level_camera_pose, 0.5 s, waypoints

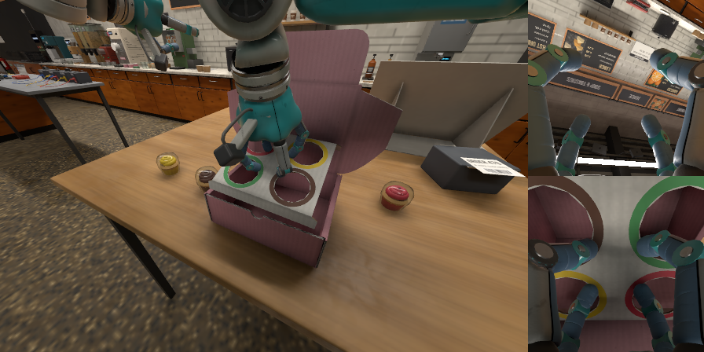R 17 151 262, 14 93 34, -33 -28 90, 48, tips 0 -29 122, 31 0 123, 0 32 124, -33 0 123. L -189 -48 500, 28 11 96, -36 93 0, 74, tips 0 44 123, 43 0 123, 0 -43 123, -43 0 123. Base. Head 5 36. Camera 1151, 0 58 81, 100 0 0
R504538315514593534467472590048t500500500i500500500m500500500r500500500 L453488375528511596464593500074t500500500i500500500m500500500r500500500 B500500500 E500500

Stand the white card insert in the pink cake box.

R504538315514593534467472590032t500522490i467500483m500464482r535500483 L439504379500542591453580463074
